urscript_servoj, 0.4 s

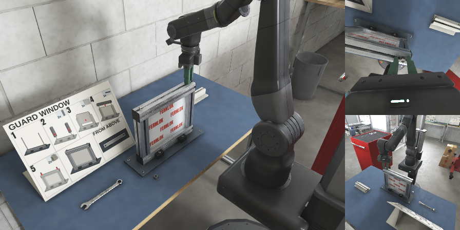R joints 1 23 94 0 63 160, 482 -75 1046, 0 0 -100, 33 -94 0, 22. Torso joints 483. Base. Camera -149 688 1608, 55 -58 -60, -72 -69 1
servoj([0.0226, 0.4099, 1.6323, 0.0006, 1.1020, 2.7842])
rq_move(204)
set_torso([0.483])
set_base([0.000, 0.000, 0.0000])

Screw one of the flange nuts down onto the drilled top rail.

servoj([0.0241, 0.4095, 1.6337, 0.0014, 1.0995, 2.0820])
set_base([0.000, 0.000, -0.0001])
